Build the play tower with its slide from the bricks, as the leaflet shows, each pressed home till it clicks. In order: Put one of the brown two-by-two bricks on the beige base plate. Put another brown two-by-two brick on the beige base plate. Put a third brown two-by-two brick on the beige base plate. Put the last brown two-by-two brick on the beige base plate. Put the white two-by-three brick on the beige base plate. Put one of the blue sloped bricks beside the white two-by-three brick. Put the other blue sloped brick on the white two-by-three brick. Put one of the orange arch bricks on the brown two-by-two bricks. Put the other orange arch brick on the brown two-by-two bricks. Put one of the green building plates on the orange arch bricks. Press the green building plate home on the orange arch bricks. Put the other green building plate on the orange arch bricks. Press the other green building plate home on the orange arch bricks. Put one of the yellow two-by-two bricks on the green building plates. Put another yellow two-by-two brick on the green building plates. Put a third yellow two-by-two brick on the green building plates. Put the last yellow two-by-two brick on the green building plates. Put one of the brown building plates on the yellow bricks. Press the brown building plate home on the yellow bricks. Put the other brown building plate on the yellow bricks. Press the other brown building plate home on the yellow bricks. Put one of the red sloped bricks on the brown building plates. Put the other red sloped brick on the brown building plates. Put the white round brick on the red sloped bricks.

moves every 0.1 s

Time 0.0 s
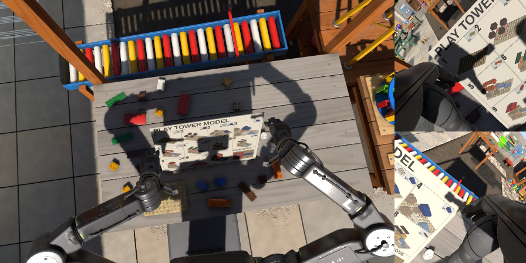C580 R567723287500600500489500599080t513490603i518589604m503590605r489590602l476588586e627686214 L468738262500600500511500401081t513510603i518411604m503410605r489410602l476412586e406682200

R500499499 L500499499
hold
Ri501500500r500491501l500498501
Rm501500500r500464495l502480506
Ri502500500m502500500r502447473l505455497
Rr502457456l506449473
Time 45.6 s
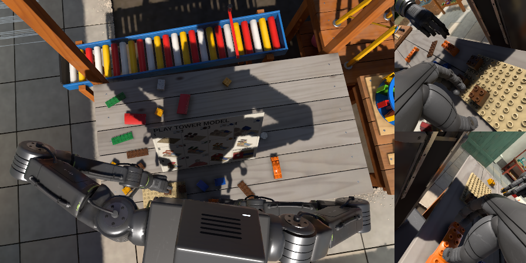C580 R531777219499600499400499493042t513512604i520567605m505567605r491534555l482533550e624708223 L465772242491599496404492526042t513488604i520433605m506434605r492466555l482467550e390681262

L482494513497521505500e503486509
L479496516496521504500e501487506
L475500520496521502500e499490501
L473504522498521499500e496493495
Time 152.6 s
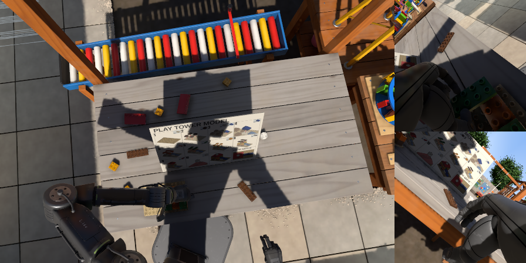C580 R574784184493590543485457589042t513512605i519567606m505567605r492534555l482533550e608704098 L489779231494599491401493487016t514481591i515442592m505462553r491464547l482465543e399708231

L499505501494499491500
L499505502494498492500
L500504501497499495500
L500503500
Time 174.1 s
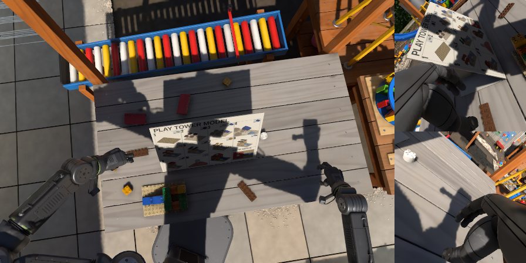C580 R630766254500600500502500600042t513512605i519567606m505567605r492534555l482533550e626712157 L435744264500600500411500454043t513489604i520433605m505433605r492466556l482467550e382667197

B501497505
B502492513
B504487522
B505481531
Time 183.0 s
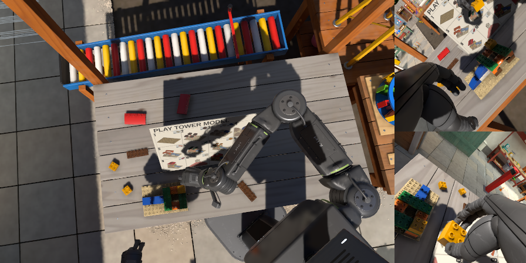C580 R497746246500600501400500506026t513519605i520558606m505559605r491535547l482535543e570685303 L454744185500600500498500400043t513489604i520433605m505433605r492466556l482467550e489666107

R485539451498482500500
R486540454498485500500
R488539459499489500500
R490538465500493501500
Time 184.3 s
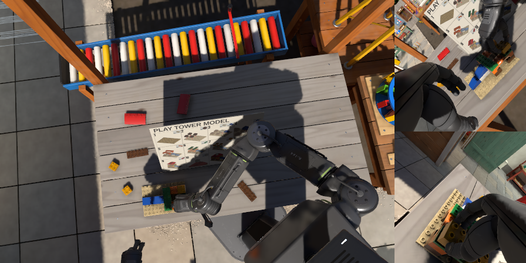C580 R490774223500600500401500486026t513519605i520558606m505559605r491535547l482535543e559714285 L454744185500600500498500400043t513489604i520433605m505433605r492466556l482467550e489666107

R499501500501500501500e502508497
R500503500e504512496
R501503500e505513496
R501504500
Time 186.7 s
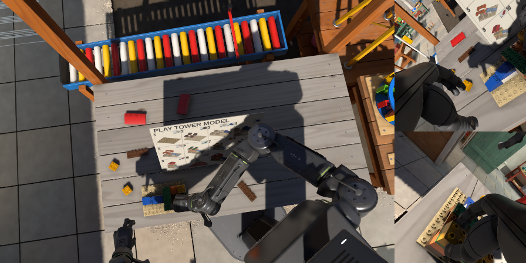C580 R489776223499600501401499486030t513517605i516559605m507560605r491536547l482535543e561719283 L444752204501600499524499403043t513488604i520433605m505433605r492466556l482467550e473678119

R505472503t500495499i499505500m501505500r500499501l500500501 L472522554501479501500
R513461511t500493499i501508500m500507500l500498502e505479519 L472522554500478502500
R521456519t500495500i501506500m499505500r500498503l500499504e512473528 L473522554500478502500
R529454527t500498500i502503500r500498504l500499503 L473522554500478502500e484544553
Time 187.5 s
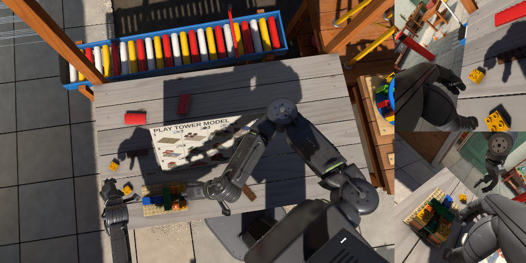C580 R504747238498600501401498486042t513512604i519567606m506566605r492534554l482533547e573702302 L423769242501600500569499427043t513488604i520433605m505433605r492466556l482467550e461710155

R534451532l501500501 L477519546500482501500
R535451533l501500501e543462524 L480517540500484502500
R535450532499500499500l500500501e547463521 L483514534500486502500
R535450532l500500501 L487513527500489502500
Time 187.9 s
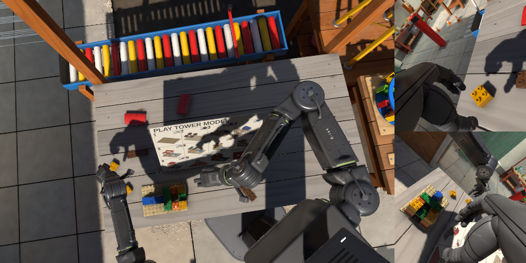C580 R515730250498600501401499486042t513512604i519567606m506566605r492534555l482533548e588689311 L415776258501600500582499443043t513488604i520433605m505433605r492466556l482467550e463717175

R534450532l500500501 L491511520500492501500
R534451532 L495508511
R534451532l500500501
R533453531
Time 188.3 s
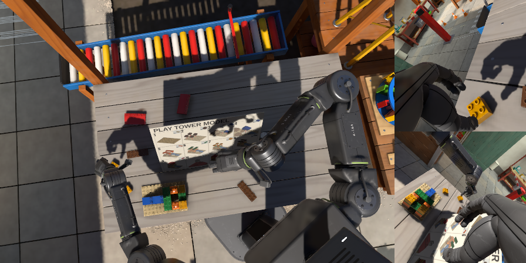C580 R527713262499600501401499487042t513512604i520567606m506566605r492534555l482533549e607679314 L412780263501600500586499449043t513488604i520433605m505433605r492466556l482467550e465718185

R531456528
R527462525
R522470522e531486494
R514482514e522490496
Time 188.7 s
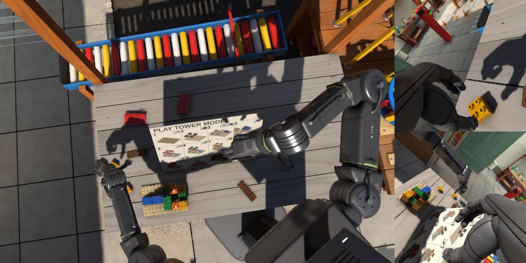C580 R537699271499600501401499486042t513512604i520567606m506566605r492534555l482533550e622674313 L412779263500600500586499449043t513488604i520433605m505433605r492466556l482467550e465718185

R507491506
hold
R501499499500500499500
hold
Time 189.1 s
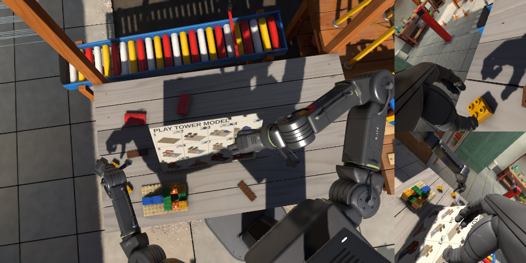C580 R538697273499600500401499486042t513512604i520567606m506566605r492534555l482533550e625672313 L412780263500600500586499449043t513488604i520433605m505433605r492466556l482467550e465719185

hold
hold
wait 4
L501507500501499501500
L501515500
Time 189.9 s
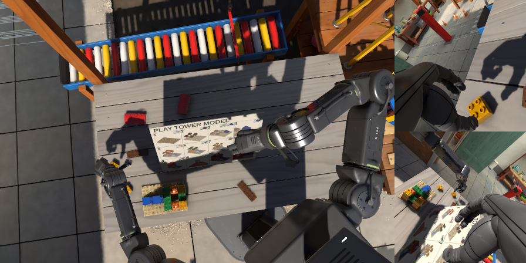C580 R538697273500600500401500486042t513512604i520567606m506566605r492534555l482533550e624672313 L412780263500600500586500449043t513488604i520433605m505433605r492466556l482467550e465719185

L501521499
L501520499t500497500i500503500m500502500
L501516499t500495500i500505500m500505500
L501511500i500505500
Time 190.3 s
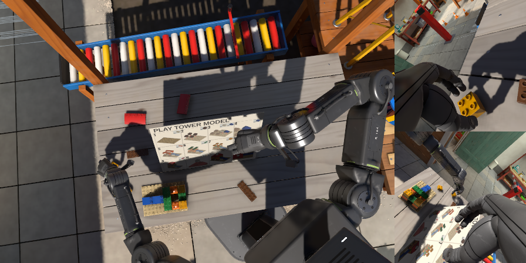C580 R538697273500600500401500486042t513512604i520567606m506566605r492534555l482533550e624672313 L412787263500600500586500449038t513486604i520436605m505435605r492466556l482467550e468722187

Lt499496500i500505500m500504500
L501501499t499496500i500505500m500504500
Lt500496500i500505500m500504500
Lt500499500m500504500
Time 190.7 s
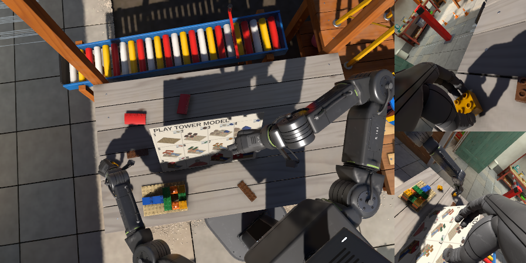C580 R538697273500600500401500486042t513512604i520567606m506566605r492534555l482533550e624672313 L412789263500600500586501449029t512483605i520441606m505440605r492466556l482467550e468722188

Li499502500m499500500
L501497499t501491498i499504499m500502499r500500499
L504487498500502500500t502484496i499507498m500505498r500500497l501500498
L509477495500504500500t502481495i499509497m500508497
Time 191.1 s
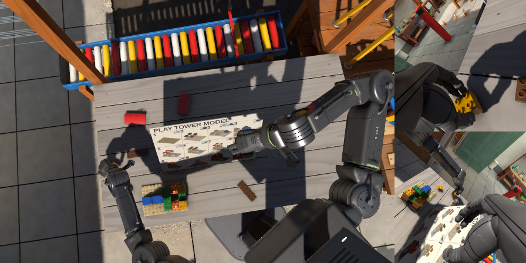C580 R538697273500600500401500486042t513512604i520567606m506566605r492534555l482533550e624672313 L413787263499600500586501448027t513481604i520442606m505441605r492466554l482467549e468722187

L522474489500510500500e487491467
R501499498 L537478483500515500500i499510498r500500498l501500498e488491456
L547482478500520500500i499510498m500508498r500500498e490490451
L552485476500522499500r500500498l500500498
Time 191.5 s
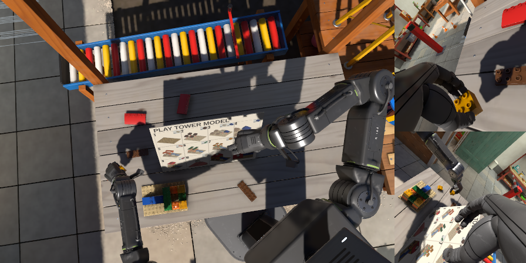C580 R538697273500600500401500486042t513512604i520567606m506566605r492534555l482533550e624672313 L425779257498600501575502433027t513481604i520442606m505441605r492467552l483467547e464719172

L553485476500523499500
L553486476499523499500r500500498l500500498
L553485476499523499500
L553485476499523499500
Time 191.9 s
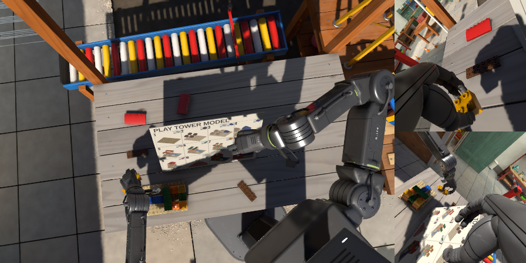C580 R538697273500600500401500486042t513512604i520567606m506566605r492534555l482533550e624672313 L443774249499600500554501416027t513481604i520442606m506442605r492467550l482467545e463714157

L553485476500523499500r500499498l500499499
L552485476500523499500
L551486477499522499500
L549488478499521499500
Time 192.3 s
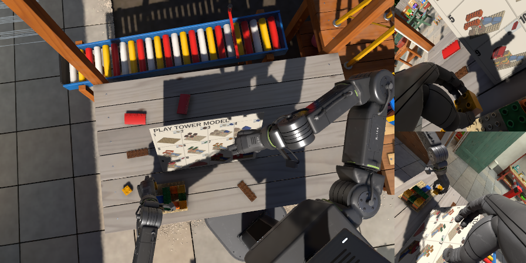C580 R538697273500600500401500486042t513512604i520567606m506566605r492534555l482533550e624672313 L461768241499600500529501404027t513481604i520442606m506442605r492466548l482466544e463709146

L541496482499518499500r499499499l500499499
L532505486500514498500
L519514491500508499500
L509518496500504499500
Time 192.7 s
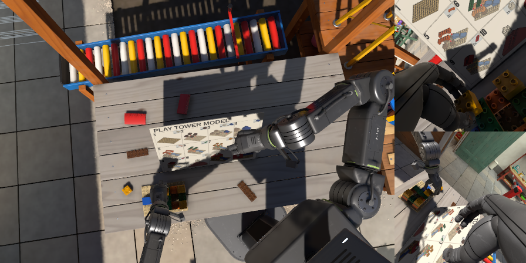C580 R538697273500600500401500486042t513512604i520567606m506566605r492534555l482533550e624672313 L472771237500600500514500401027t513481604i520442606m506442605r491465547l482465543e464707142

L503514498
hold
hold
hold
L501500501501498500500
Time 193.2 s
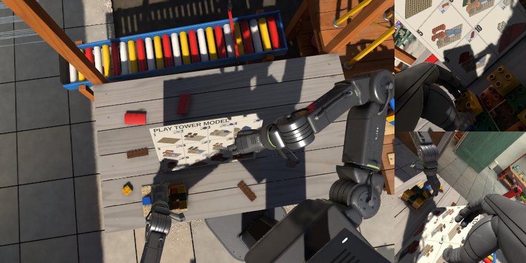C580 R538697273500600500401500486042t513512604i520567606m506566605r492534555l482533550e624672313 L472773237500600500513500401027t513481604i520442606m506442605r491465547l482465543e464708142

L501501502502496499500
hold
L501502501
L501502500
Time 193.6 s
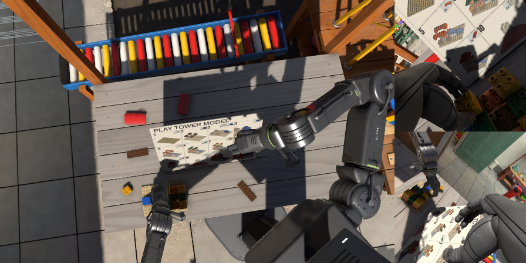C580 R538697273500600500401500486042t513512604i520567606m506566605r492534555l482533550e624672313 L472774237501600502516501401027t513481604i520442606m506442605r491465547l482465543e465709142

L501503500t500482495r500499499
L501503499
L500504499
hold
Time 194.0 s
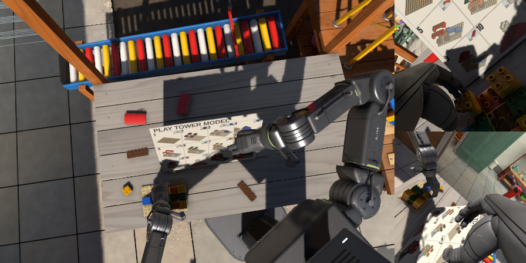C580 R538697273500600500401500486042t513512604i520567606m506566605r492534555l482533550e624672313 L472775237501600502516502401026t511481604i520442606m506441605r491464547l482465543e465710142

Lt502483496
hold
hold
L501504500500499501500t503471490i498515495m499513495r500500501
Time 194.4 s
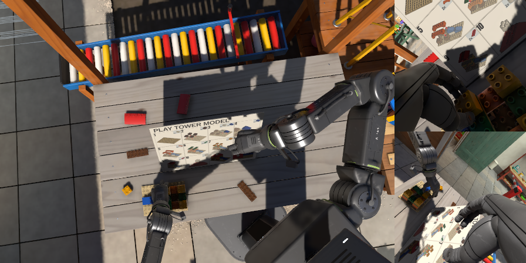C580 R538697273500600500401500486042t513512604i520567606m506566605r492534555l482533550e624672313 L472775237501600502516502401027t512481604i520442606m506442605r491464547l482465543e465710142

L501506500501499501500t505459480i497523491m499520491
L501508499t506457478m499520490e500502502
R500500500 L501509499i497523491m499520491
Lr500499499
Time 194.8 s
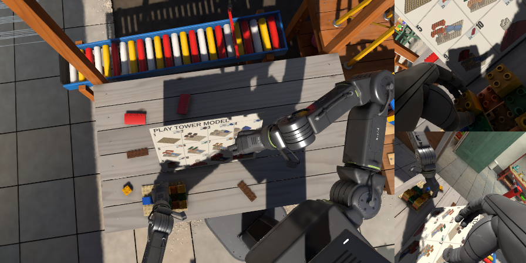C580 R539697272500600500401500486042t513512604i520567606m506566605r492534555l482533550e624672313 L472776237500600503518503402025t512481604i522444605m506443604r492464548l482465543e465710143

hold
hold
Lt506457477
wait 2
L502503499
L502500499t504465486i494517494m497516494
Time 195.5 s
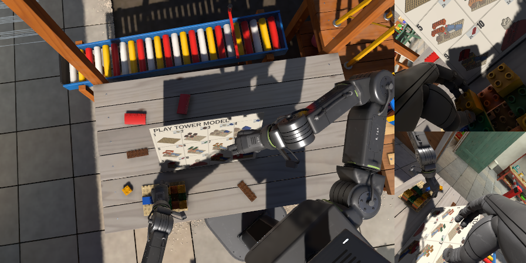C580 R538697273500600500401500486042t513512604i520567606m506566605r492534555l482533550e624672313 L472776237500600503518503402025t513481604i525444605m508443604r492464547l482465543e465710143

L502499499t501487497i497506498m499506498
Lt500501500i501500500m501500500
Lt500501500i501499500m501499500
Lt500501500i501499500m500499500
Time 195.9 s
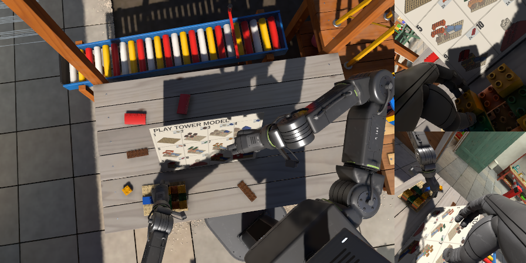C580 R538697273500600500401500486042t513512604i520567606m506566605r492534555l482533550e624672313 L472776237500600503518503402029t513483604i525442605m508441605r492464547l482465543e465710142

Lt500501500i500498500m500498500
Lt500505500i500494500m500495500r500501501l500500501
Lt500507500i499490500m499491500l500501501
Lt500504500i497493500m498493500r500502505l500502504
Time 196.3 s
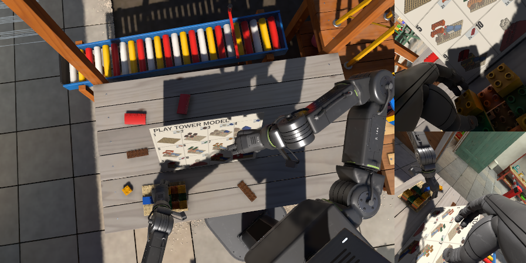C580 R538697273500600500401500486042t513512604i520567606m506566605r492534555l482533550e624672313 L472776237500600503517503402039t513487604i525436605m508436605r492464548l482465543e465710142

L501499500i496497500m498498500r500501503l500501503
Lt500499500r500502504l501502503
Li498501500r500501504l501501503
L500497500
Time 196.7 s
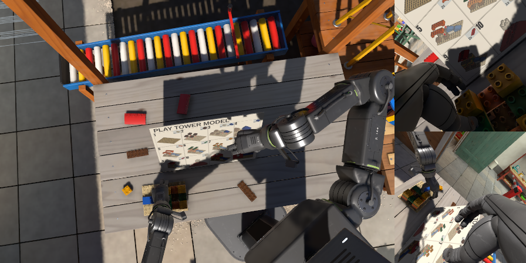C580 R538697273500600500401500486042t513512604i520567606m506566605r492534555l482533550e624672313 L472776237500600503517503402042t513488604i521433605m506433605r492467553l482468548e465710142

L498487499500499500500r500499503
L493478499500497500500r500500501l500500501
L476483499500491500500r500500501
L459495500499486500500
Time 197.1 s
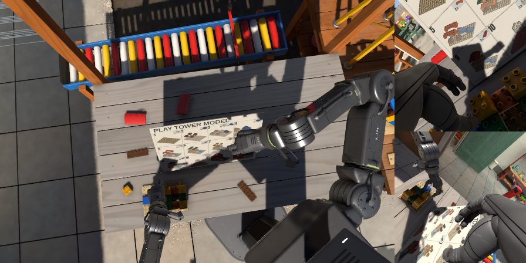C580 R538697273500600500401500486042t513512604i520567606m506566605r492534555l482533550e624672313 L467771237500600503524503403042t513488604i520434605m506433605r492466555l482468549e464707141

L444506500499481500500l500499501
L439511500499479500500
L439512499499479500500
L443511499499480500500
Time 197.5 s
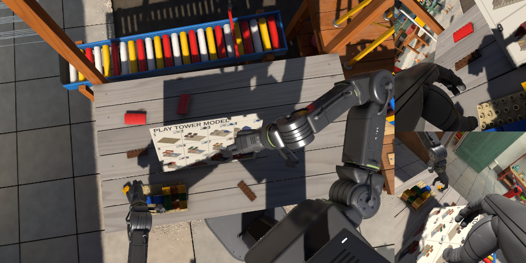C580 R538697273500600500401500486042t513512604i520567606m506566605r492534555l482533550e624672313 L445775237501600501547501412042t513488604i520434605m506433605r492466555l482467550e464708144

L450510499499482501500
L458509499499484501500
L467509499500488501500
L476508500500491501500
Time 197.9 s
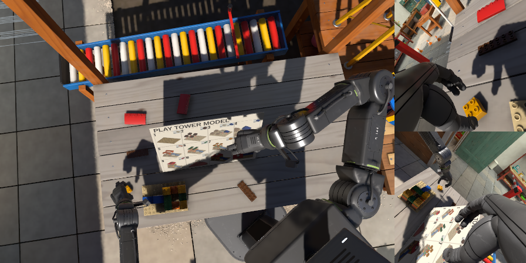C580 R538697273500600500401500486042t513512604i520567606m506566605r492534555l482533550e624672313 L431778237501600500562500421042t513488604i520434605m506433605r492466555l482467550e463711148

L486506500
hold
hold
hold
L502508499
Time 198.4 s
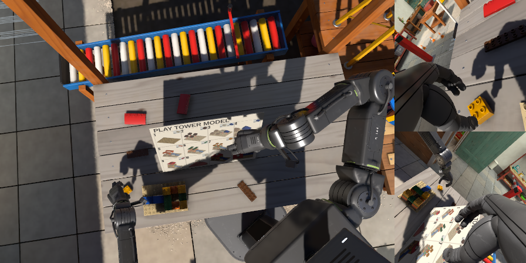C580 R538697273500600500401500486042t513512604i520567606m506566605r492534555l482533550e624672313 L428779237500600500564500423042t513488604i520434605m506433605r492466555l482467550e463712150

L502516500
L502522500e501508508
L501521500t500497500i499503500m499503500
L501516499t500495500i500505500m499505500
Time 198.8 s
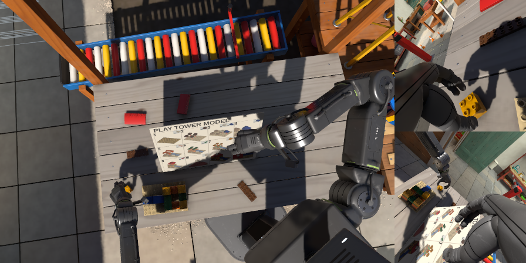C580 R538697273500600500401500486042t513512604i520567606m506566605r492534555l482533550e624672313 L428786237500600500564500423041t513488604i520434605m506434605r492466555l482467550e464714152

L501510499i500505500m500505500
L501505500t500496500i500505500m500505500
Lt500496500i500505500m500505500
Lt500496500i500505500m500505500
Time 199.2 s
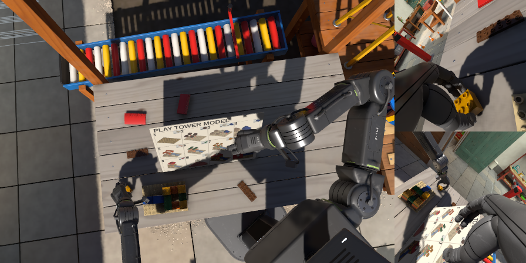C580 R538697273500600500401500486042t513512604i520567606m506566605r492534555l482533550e624672313 L428789237500600500564500423029t513483605i520441606m505441605r492466555l482467550e464716152

Lt499500500i500501500m501500500
Lt500493499i499503499m500502499r500500499l500500499
L502497499t501485497i499506498m500505498r500500497l500500498
L504487498500501500500t502481495i499508498m499508497l501500498
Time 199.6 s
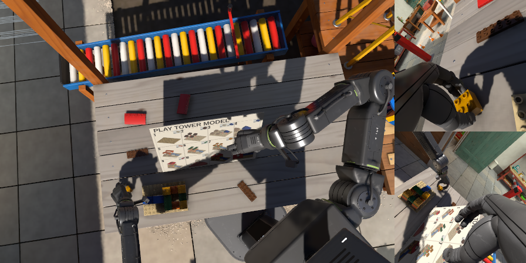C580 R538697273500600500401500486042t513512604i520567606m506566605r492534555l482533550e624672313 L428789237500600500564500423027t513481604i520442605m506441605r492466554l482467549e464716152

L510476496500503500500l501500498
L524472491500508500500t502482495i499510497m499509497r500500498l501500498
L539473486500513500500r500500498l500500498
L552476482500518500500r500500498l500500498
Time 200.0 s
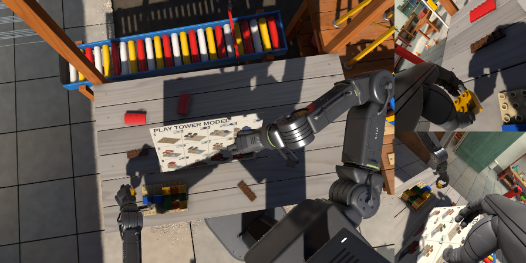C580 R538697273500600500401500486042t513512604i520567606m506566605r492534555l482533550e624672313 L437779234499600500555501417026t513481604i520442605m505442605r492467551l482467546e464710146

L558477480499520499500
L560478479499521499500i499510498r500500498l500500498
L560478479500521499500
L558479480500520499500
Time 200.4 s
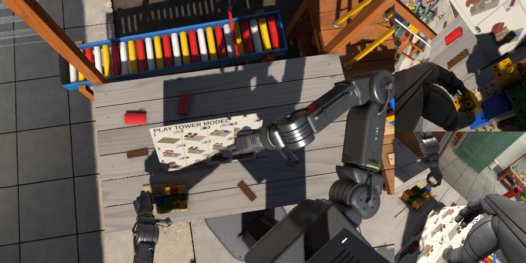C580 R538697273500600500401500486042t513512604i520567606m506566605r492534555l482533550e624672313 L458771227499600500533501406026t513481604i520442605m505442605r492467549l482467544e465702135

L553481481500519499500r500499498l500499499
L545491484499515499500
L535501488499512499500
L521512493500507499500
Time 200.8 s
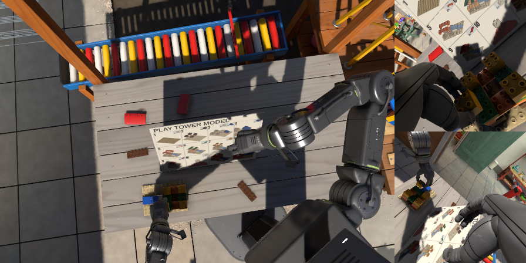C580 R538697273500600500401500486042t513512604i520567606m506566605r492534555l482533550e624672313 L473769222499600500516500401026t513481604i520442605m505442605r492466548l482466544e467697130

L510518497r499499499l500499499
L503515499500501499500
hold
hold
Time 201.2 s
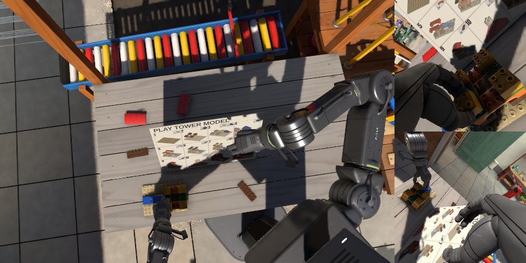C580 R538697273500600500401500486042t513512604i520567606m506566605r492534555l482533550e624672313 L474773221500600500514500401026t513481604i520442605m505442605r491465547l482465543e467699131

hold
L501500499500501500500
L501501499501503500500
L501503499
L501503499
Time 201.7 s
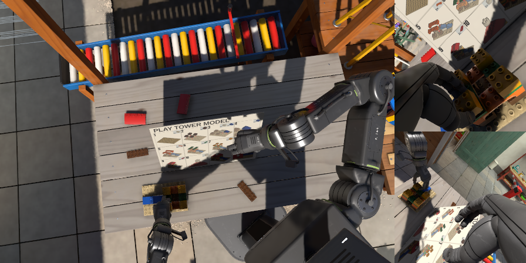C580 R538697273500600500401500486042t513512604i520567606m506566605r492534555l482533550e624672313 L474774221500600501511500401026t513481604i520442605m505442605r491465547l482465543e467699130

L501504499
L501504500
L501503500
hold
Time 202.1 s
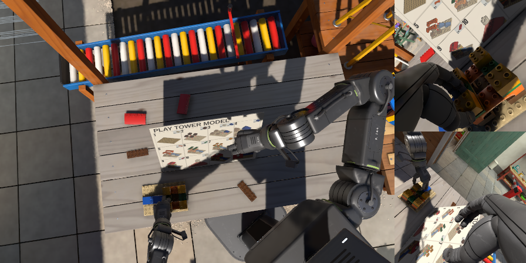C580 R538697273500600500401500486042t513512604i520567606m506566605r492534555l482533550e624672313 L474775221500600501511501401026t513481604i520442605m505442605r491465547l482465543e467700131

hold
L501503499t502471490i498516495m500514495r500499501
L501505499t505459479i497523491m500521490l500500501
L501507499t505458478i497524491r500499500
L501508499t505457477m498521490
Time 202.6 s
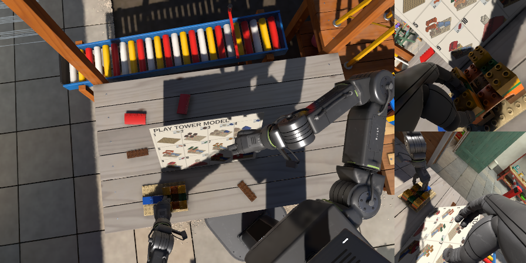C580 R538697273500600500401500486042t513512604i520567606m506566605r492534555l482533550e624672313 L474776221500600501511501401025t513480604i520443605m509443604r491464548l481465543e467700131

L501507500500500499500l500500499
hold
hold
hold
L501502499
